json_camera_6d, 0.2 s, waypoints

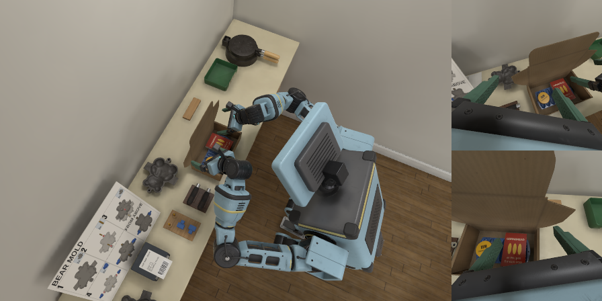R -15 -136 1401, -65 7 76, 20 -94 26, 105. L -80 25 1204, -61 -20 77, 75 -45 48, 110. Base. Camera 1399, 4 -42 -91
{"right": {"position": [-0.015, -0.136, 1.401], "rotation": [-0.733, -0.319, -0.601, 0.198, -0.945, 0.261], "gripper": 0.105}, "left": {"position": [-0.080, 0.025, 1.204], "rotation": [-0.246, -0.871, -0.425, 0.754, -0.447, 0.481], "gripper": 0.110}, "base": [0.000, 0.000, 0.000]}

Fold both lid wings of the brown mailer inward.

{"right": {"position": [-0.011, -0.160, 1.387], "rotation": [-0.679, -0.222, -0.700, 0.126, -0.974, 0.186], "gripper": 0.110}, "left": {"position": [-0.093, 0.015, 1.257], "rotation": [-0.265, -0.874, -0.406, 0.697, -0.465, 0.546], "gripper": 0.110}, "base": [0.000, 0.000, 0.000]}
